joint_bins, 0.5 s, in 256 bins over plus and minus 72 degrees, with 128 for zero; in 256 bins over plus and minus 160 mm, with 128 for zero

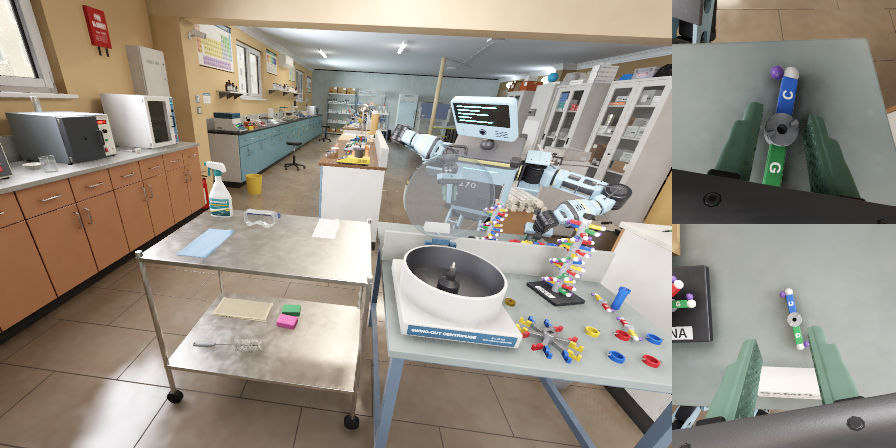R joints 152 35 -111 122 -86 59 47, 469 -78 217, 29 24 -93, 63 -78 -1, 36. L joints 101 78 -102 131 -78 89 -121, 200 325 20, -66 -10 -74, -15 99 0, 33. Torso joints 346. Base. Camera 1896 136 618, -79 -47 -40, -54 84 6

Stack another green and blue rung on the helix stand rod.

128 128 128 128 128 128 128 84 132 130 132 131 133 133 130 1 128 128 128 128
